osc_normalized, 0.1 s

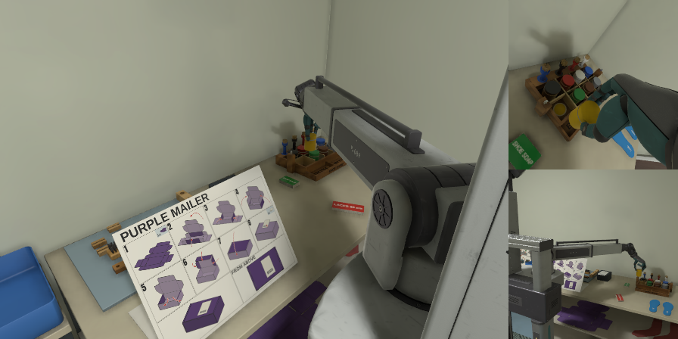R 699 -557 187, -1 0 -100, 31 -95 0, 40, tips 14 17 122, 23 72 123, 6 72 123, -8 28 64, -17 31 56. Base. Camera -47 447 675, 65 -60 -46, -69 -73 -2

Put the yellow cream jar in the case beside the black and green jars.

[0.002, 0.001, -0.001, 0.000, 0.000, 0.000, 0.46, 0.000, 0.000, 0.000, 0.000, 0.000, 0.000, 0.000, 0.000, 0.000, 0.000, 0.000, 0.000, 0.000, 0.000, 0.000, 0.000, -0.084, 0.000]
